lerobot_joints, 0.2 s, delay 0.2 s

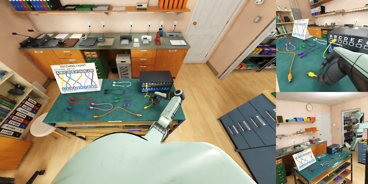R joints 69 29 70 52 -107 -39, 422 -386 927, 4 62 -79, 100 -7 -1, 9, tips 19 37 149, 21 76 150, 8 53 89, -13 49 79. Torso joints 703. Base. Head -31 52. Camera 94 -39 1676, 53 -32 -79, -51 -86 0
{"j1.pos": 68.6, "j2.pos": 29.1, "j3.pos": 69.8, "j4.pos": 51.6, "j5.pos": -106.5, "j6.pos": -39.1, "grip.pos": 7, "thumb_x.pos": 19.5, "thumb_y.pos": 36.6, "thumb_z.pos": 148.6, "index_x.pos": 20.7, "index_y.pos": 76.0, "index_z.pos": 150.0, "middle_x.pos": 8.1, "middle_y.pos": 52.6, "middle_z.pos": 89.2, "ring_x.pos": -13.3, "ring_y.pos": 48.6, "ring_z.pos": 79.3, "t1.pos": 703.2, "forward.pos": 0.0, "left.pos": 0.0, "turn_left.pos": 0.0, "pan.pos": -30.9, "tilt.pos": 52.0}

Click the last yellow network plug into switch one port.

{"j1.pos": 67.6, "j2.pos": 25.6, "j3.pos": 73.2, "j4.pos": 51.9, "j5.pos": -105.0, "j6.pos": -38.5, "grip.pos": 13, "thumb_x.pos": 19.5, "thumb_y.pos": 32.6, "thumb_z.pos": 148.6, "index_x.pos": 20.7, "index_y.pos": 80.0, "index_z.pos": 150.0, "middle_x.pos": 8.0, "middle_y.pos": 52.7, "middle_z.pos": 89.4, "ring_x.pos": -13.2, "ring_y.pos": 48.7, "ring_z.pos": 78.8, "t1.pos": 703.1, "forward.pos": 0.1, "left.pos": 0.0, "turn_left.pos": 0.0, "pan.pos": -30.8, "tilt.pos": 52.0}
